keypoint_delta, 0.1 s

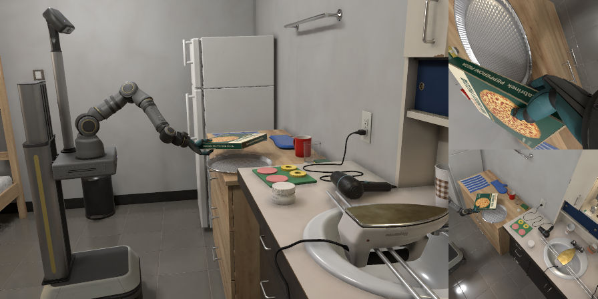R -77 413 1782, 91 -20 36, 23 97 -2, 26, tips 14 23 105, 18 61 105, 3 62 105. Base. Camera 493, -1 24 97, 100 3 0

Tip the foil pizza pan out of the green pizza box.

R501498487515507450510477447t502527489i499482495m500489497 B500500500
